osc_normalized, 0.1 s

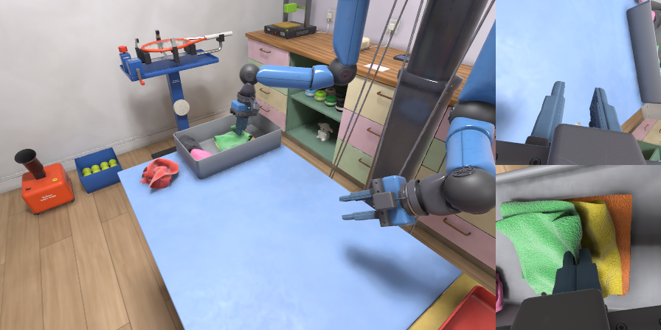R 371 -395 52, 24 -1 -97, -97 0 -24, 4. L 437 170 147, 32 -72 -61, -40 -69 60, 30. Base. Camera 850 402 607, -42 -66 -62, -83 56 -3

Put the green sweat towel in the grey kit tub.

[-0.005, 0.000, 0.002, -0.004, 0.022, 0.000, 0.57, 0.000, 0.000, 0.000, 0.000, 0.000, 0.000, 0.36, 0.000, 0.000, 0.000]
